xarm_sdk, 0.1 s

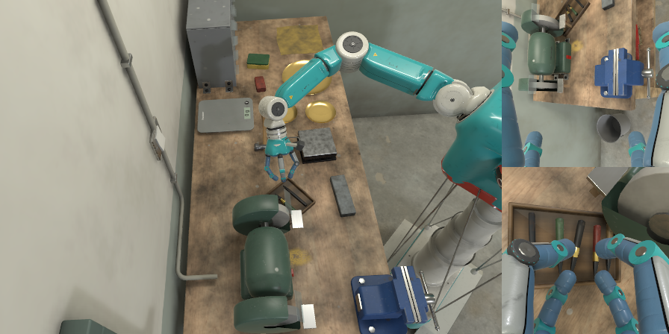R 453 -544 151, 35 50 -79, 73 -67 -10, 29, tips 0 -21 123, 21 0 123, 0 21 123, -21 0 123. L 458 63 437, -4 -76 -65, -99 14 -10, 126, tips 0 73 123, 73 0 123, 0 -73 123, -73 0 123. Camera 949 -161 1143, -38 -40 -83, -68 73 -4
right.set_servo_cartesian([452.6, -543.8, 150.7, -172.6, -37.5, 42.8])
right.set_gripper_position(194)
right.move_thumb(0.0, -20.9, 123.1)
right.move_index(20.5, 0.0, 122.9)
right.move_middle(0.0, 21.3, 123.1)
right.move_ring(-21.1, 0.0, 123.4)
left.set_servo_cartesian([458.0, 62.5, 437.0, -171.1, -49.0, -104.7])
left.set_gripper_position(850)
left.move_thumb(0.0, 72.7, 123.1)
left.move_index(72.8, 0.0, 123.1)
left.move_middle(0.0, -72.8, 123.1)
left.move_ring(-72.8, 0.0, 123.1)

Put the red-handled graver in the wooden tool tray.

finish()
